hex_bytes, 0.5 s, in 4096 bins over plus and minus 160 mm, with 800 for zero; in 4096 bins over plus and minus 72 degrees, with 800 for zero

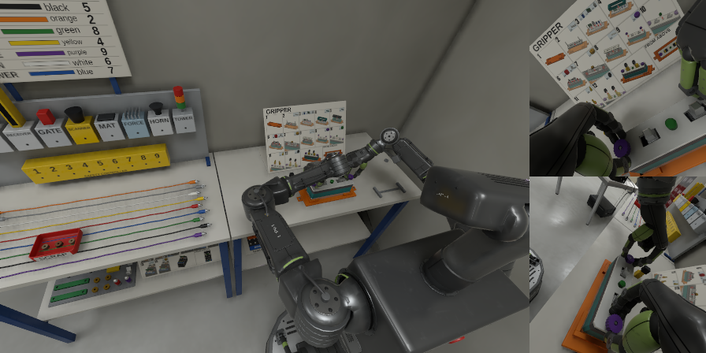R 422 718 708, 2 100 0, -98 2 -18, 23, tips 15 27 124, 24 65 126, 6 65 126, -10 40 66, -22 39 59. L 257 716 661, 2 100 0, 35 -1 -94, 23, tips 14 -27 125, 24 -65 126, 7 -65 125, -10 -40 65, -21 -39 59. Base. Camera 815, 5 72 69, 100 -7 0

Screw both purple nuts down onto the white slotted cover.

7F87FD7FC7FA7FD967F378128827D37F57C77EA8007D47E38048017DE80B8007D87FF7FE7FF8047FD967F2680C79A7E07F98297F87F582D7ED8008007D88048007DF800800800
